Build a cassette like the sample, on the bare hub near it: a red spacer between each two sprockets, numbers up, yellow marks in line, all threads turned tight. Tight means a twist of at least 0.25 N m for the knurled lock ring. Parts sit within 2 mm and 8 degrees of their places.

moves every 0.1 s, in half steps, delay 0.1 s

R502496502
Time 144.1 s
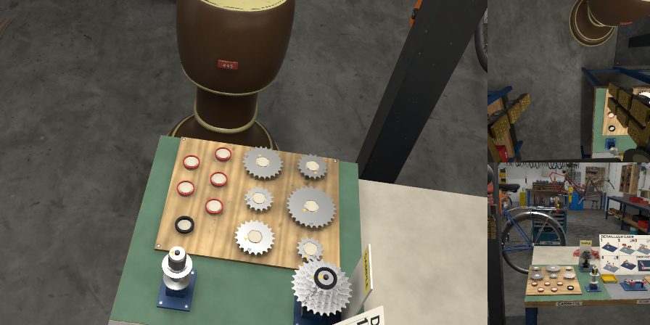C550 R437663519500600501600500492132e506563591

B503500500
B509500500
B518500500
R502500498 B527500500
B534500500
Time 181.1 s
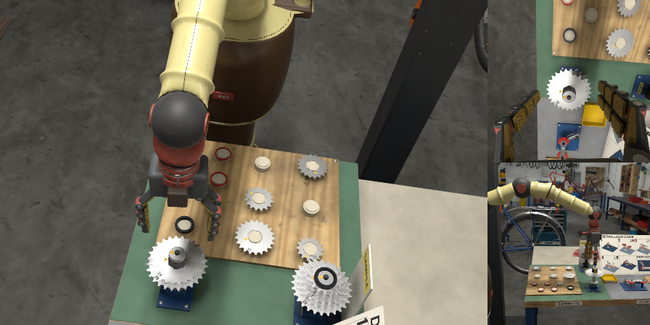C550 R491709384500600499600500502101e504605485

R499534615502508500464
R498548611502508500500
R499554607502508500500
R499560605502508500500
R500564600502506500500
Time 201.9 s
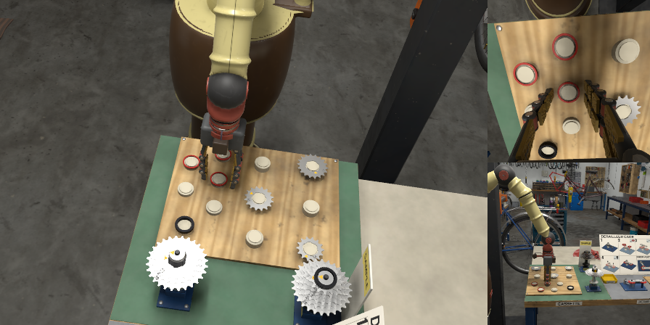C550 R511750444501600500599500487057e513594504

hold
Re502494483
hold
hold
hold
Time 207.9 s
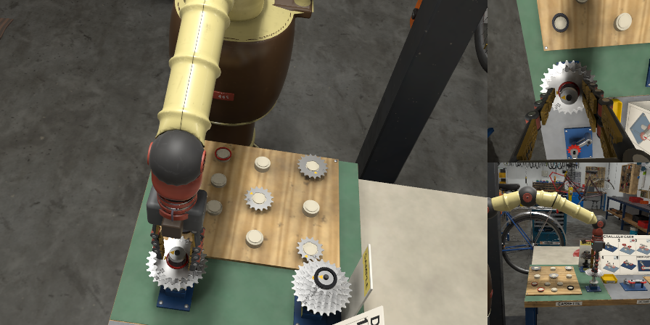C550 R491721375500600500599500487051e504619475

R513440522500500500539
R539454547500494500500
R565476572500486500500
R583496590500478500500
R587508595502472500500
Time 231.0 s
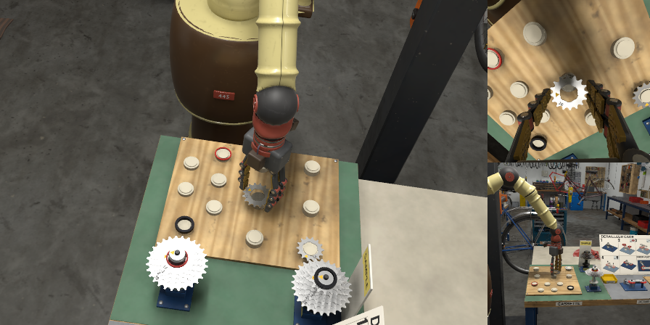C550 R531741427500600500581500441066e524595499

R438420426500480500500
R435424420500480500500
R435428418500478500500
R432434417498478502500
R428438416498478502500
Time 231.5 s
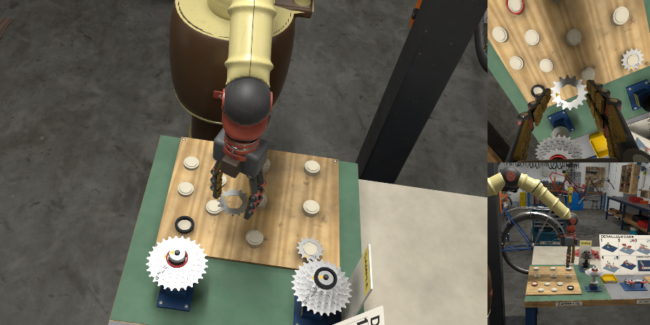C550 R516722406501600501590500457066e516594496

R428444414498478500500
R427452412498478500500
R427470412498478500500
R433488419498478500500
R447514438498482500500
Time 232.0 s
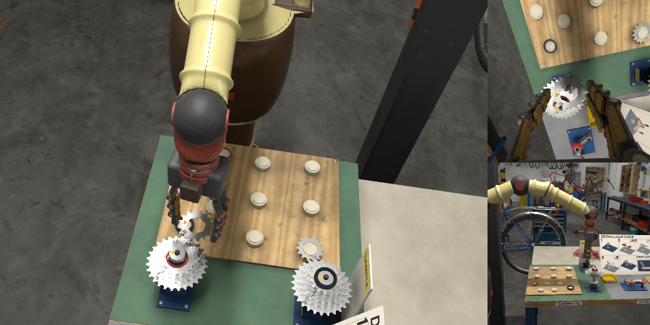C550 R497710383501600501597500476066e508605484

R465530461498484502500
R484534483498488502500
R495524497496492501500
R500510502
hold
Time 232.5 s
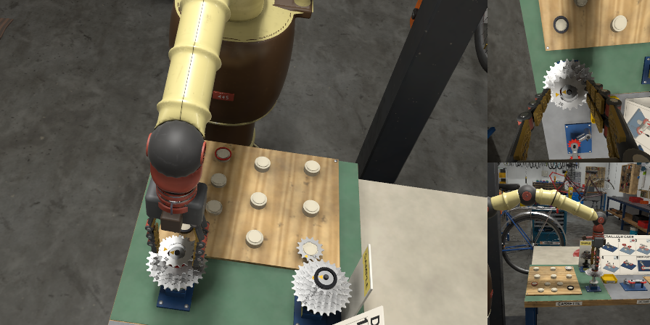C550 R491717375500600500599500487066e504617476

hold
hold
hold
hold
hold
R499498504
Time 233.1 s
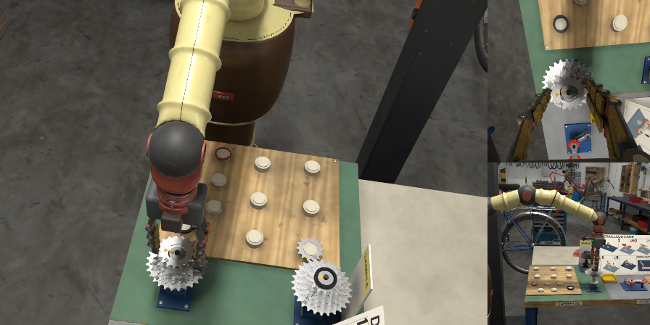C550 R491718375500600500599500487066e504617476

R499502504
R499506504
R498508502
R500508502
R501506504
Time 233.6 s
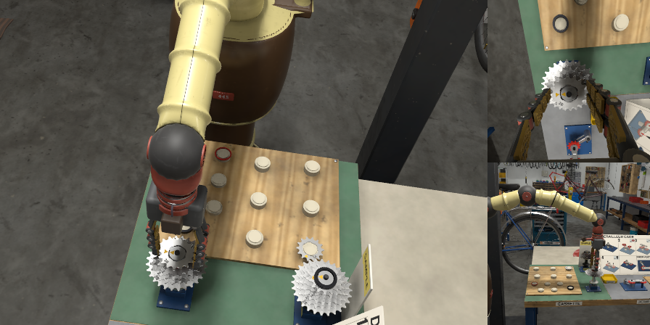C550 R491720375500600500599500487066e504618476

R499506504
R499506504
R498508502
R498504502
hold
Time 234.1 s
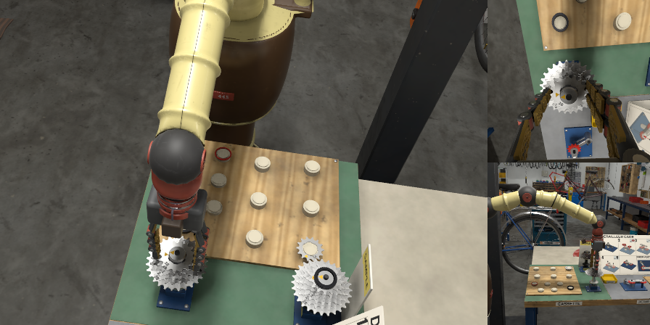C550 R491722375500600500599500487066e504619475

hold
R499498504500500500511
hold
R499496504
hold
R498496502
hold
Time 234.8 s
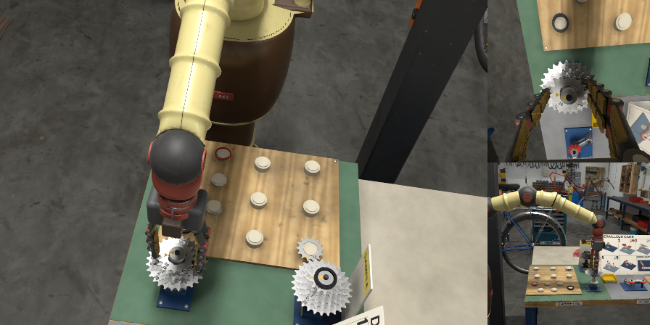C550 R491722375500600500599500487073e504619475

hold
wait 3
R501482504
R501464504500500500479
R500446510
R504444526
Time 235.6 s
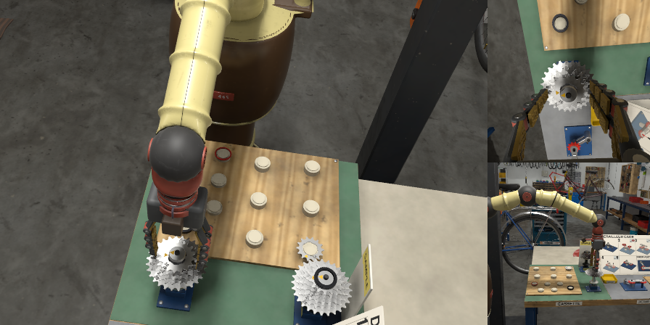C550 R491719375500600500599500487077e504617476

R511458559
R520480592
R525502613
R528516617
R526528619
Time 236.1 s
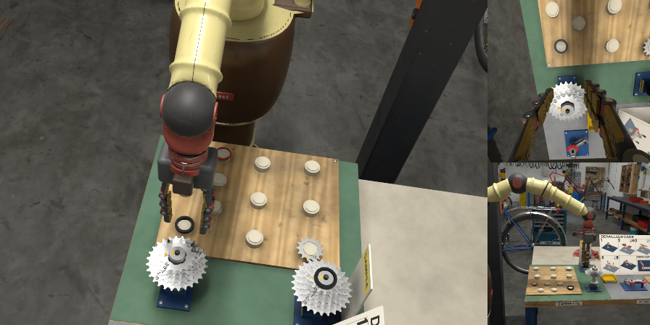C550 R496712395500600499599500487056e507597493

R526534617
R524538618
R526538617
R526540615
R525544613
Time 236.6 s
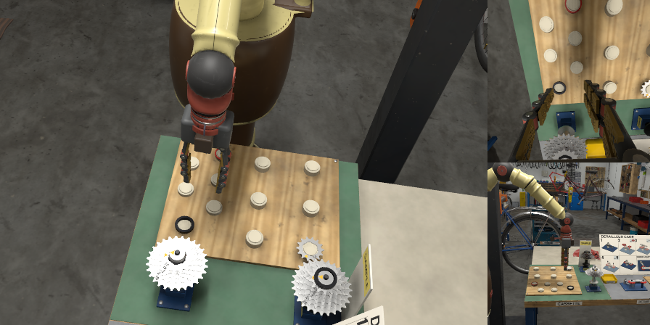C550 R502721422500600499599500487056e510587506

R525548613
R525548611
R521548606
R519548596
R515544579
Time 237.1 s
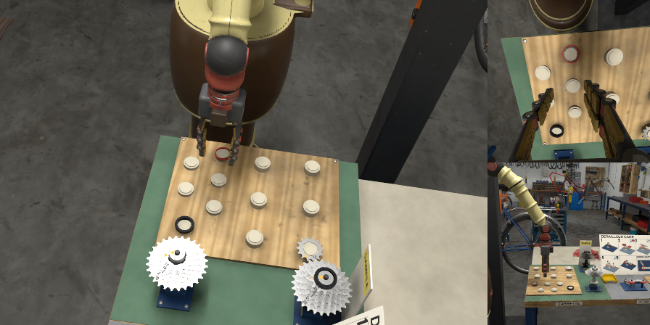C550 R509736453500600499599500487056e513583519

R513536559
R506526536
R502518520
R500508508
hold
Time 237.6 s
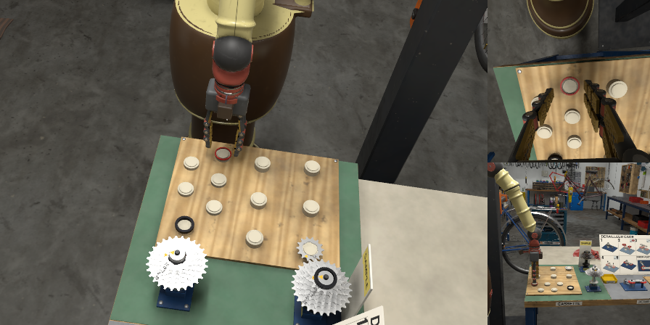C550 R512744464500600500599500487056e514585518

hold
R500506502
R502516502
R502524502
R500522500500500500478
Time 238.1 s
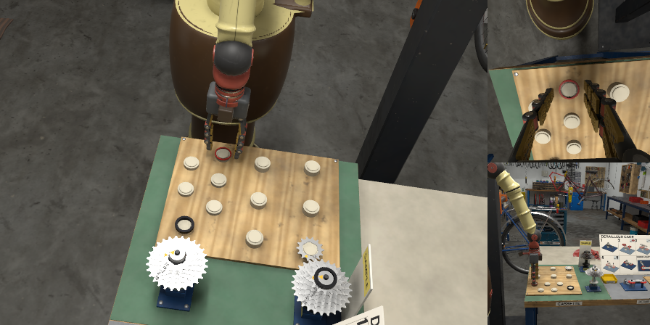C550 R513747464500600500599500487056e514586517

R498516502
R499510504
hold
hold
hold
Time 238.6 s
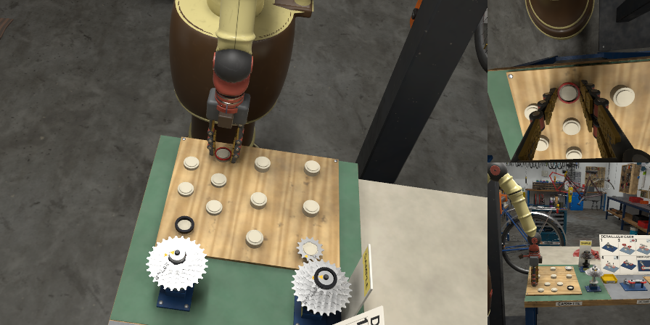C550 R513750464500600500599500487041e514588514

hold
R498480498500500500492
R496460493
R491432469
R484416446
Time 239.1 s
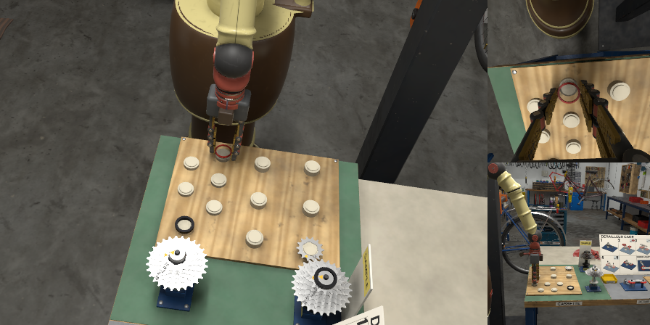C550 R513745463500600500599500487041e514586516

R477412417
R472420400500500500500
R471430388
R471436386
R471442386
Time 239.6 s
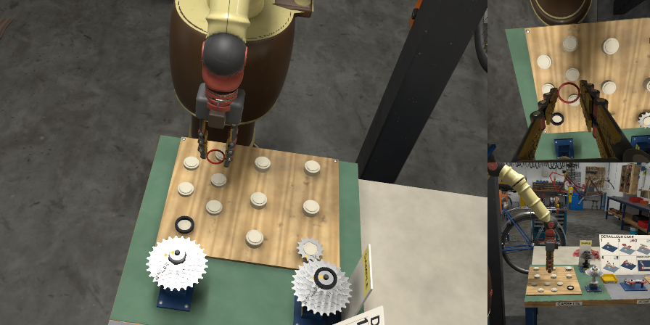C550 R507725439500600501599500487041e512583516

R468446384
R468452382
R467458380
R469464378
R468470376
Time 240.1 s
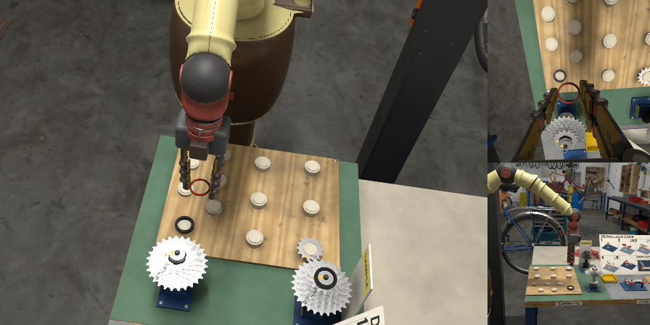C550 R499713407500600501599500487041e509591500

R469482380
R469494388
R476512409
R481524434
R490528465
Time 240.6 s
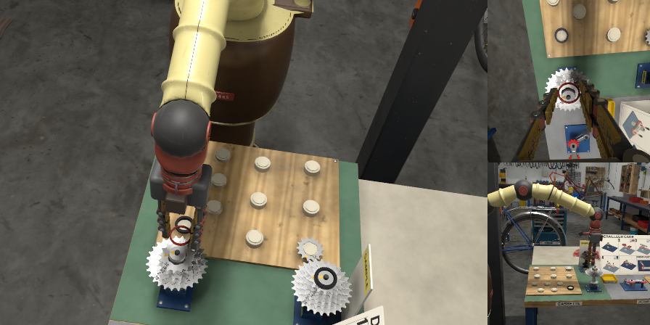C550 R492712378500600501599500487041e505611480

R495522489
R500510500
hold
hold
R498500502
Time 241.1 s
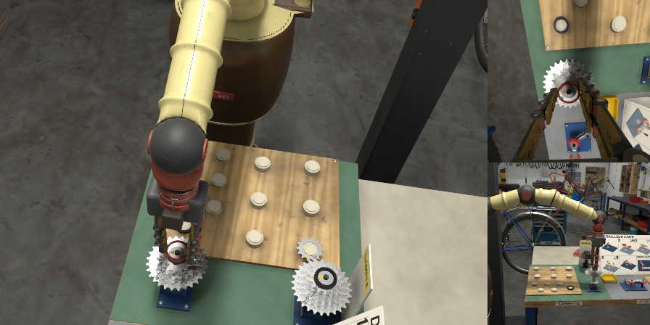C550 R491716375500600500599500487041e504617476

hold
hold
hold
R499498504
R499502504
R499506504
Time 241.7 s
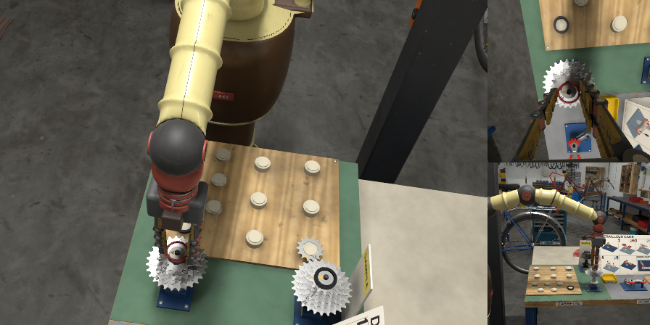C550 R491717375500600500599500487041e504617476

R499510504
R499510504
R498508502
R498508502
R500506502
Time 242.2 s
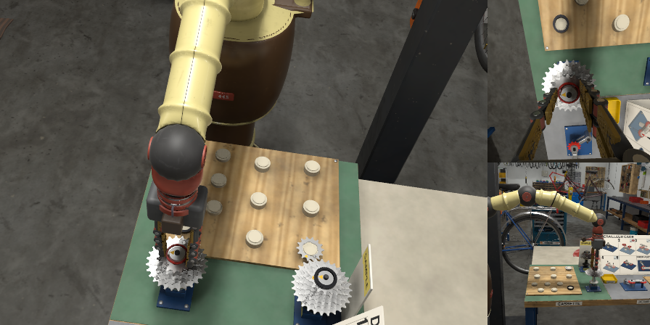C550 R491720375500600500599500487041e504618476

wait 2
R499500504
hold
R499498504500500500510
hold
R499496504
hold
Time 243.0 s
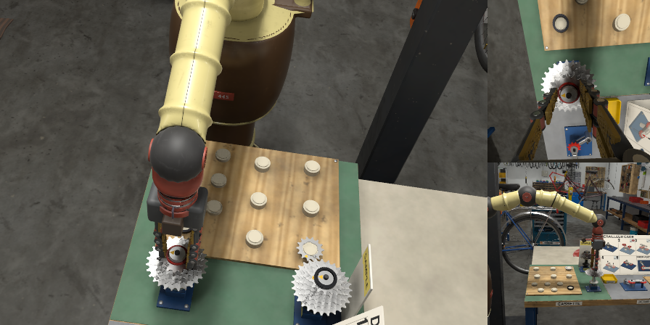C550 R491720375500600500599500487041e504619475

hold
hold
hold
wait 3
R498478502
R503460503500498498523
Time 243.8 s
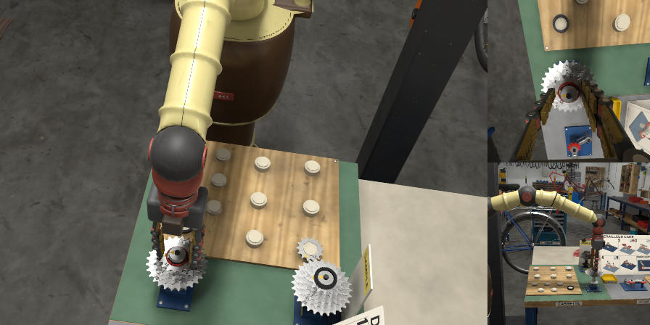C550 R491720375500600500599500487051e504618476

R516444509500492498500
R537446518500482500500
R574468529500472502500
R604498536500464500500
R620524543500460500500
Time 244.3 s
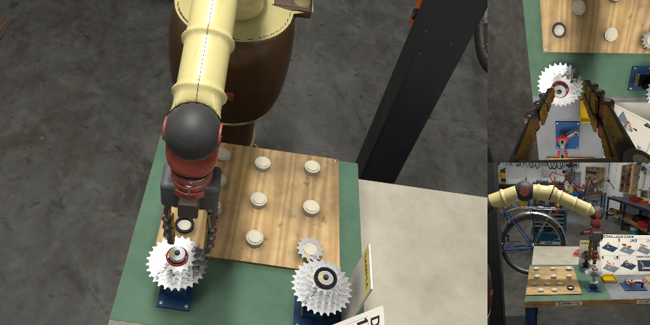C550 R499710378500600500600500499056e508611480

R620536541500460500500
R616546542500460500500
R612552543502460500500
R610554541502460498500
R609558539500460498500
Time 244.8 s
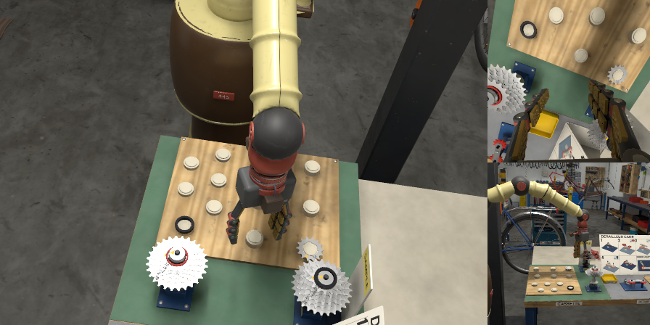C550 R530721388499600500594501535074e523606484

R605560538500460498500
R596560536500460498500
R576554530500466498500
R556546522500472498500
R534534515500478498500
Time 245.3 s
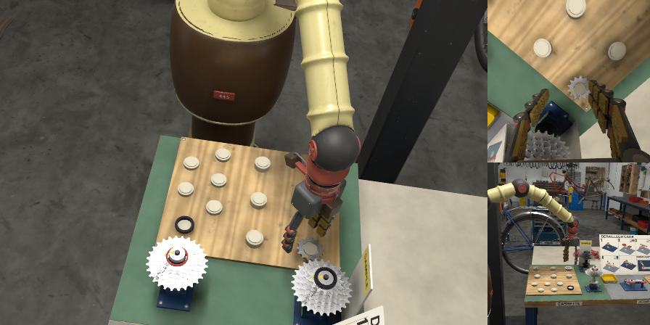C550 R556737397499600500576500565074e536611485

R516522509500484498500
R505506505
R501500504
hold
R498496502
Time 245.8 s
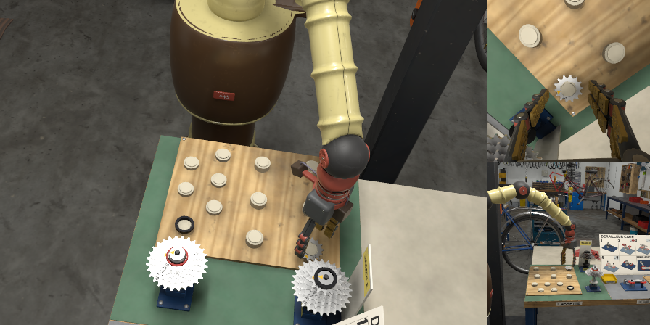C550 R561743399500600500568500574074e539613484

hold
hold
hold
R496494501
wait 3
R500506502
R500516500
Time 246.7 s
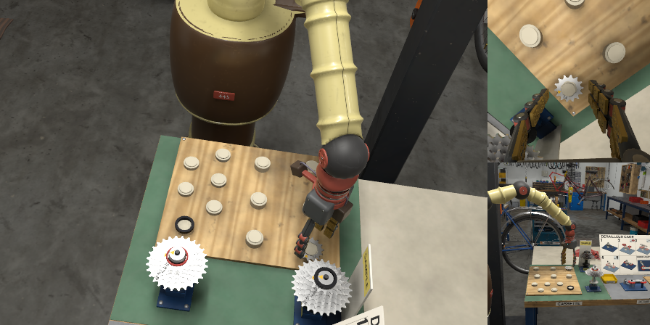C550 R561743399500600500568500573074e539614484

R498522500
R498522500500498500477
R498514502
R499508504
hold
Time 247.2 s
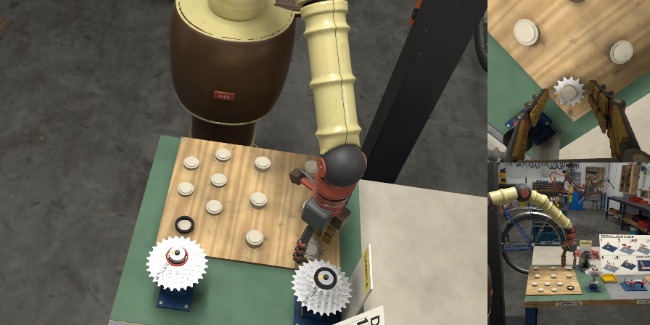C550 R561748398500600501567500574074e539617482

hold
hold
hold
R494482501
R487464499500502500500
